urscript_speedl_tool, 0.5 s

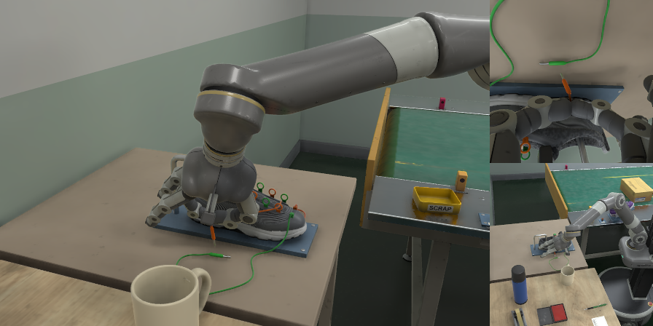R -54 382 688, -14 88 46, -97 -22 11, 0, tips 0 -11 158, 30 98 175, 0 7 161, -30 97 176. Camera 452, 0 37 93, 100 -1 0

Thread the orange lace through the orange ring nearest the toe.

speedl(in_tool([0.047, 0.081, 0.029, 0.20, 0.56, 0.13]), a=5)
rq_move(255)
set_thumb([0.000, 0.000, 0.000])
set_index([0.000, -0.005, 0.002])
set_middle([0.000, 0.000, 0.000])
set_ring([0.000, -0.002, 0.001])
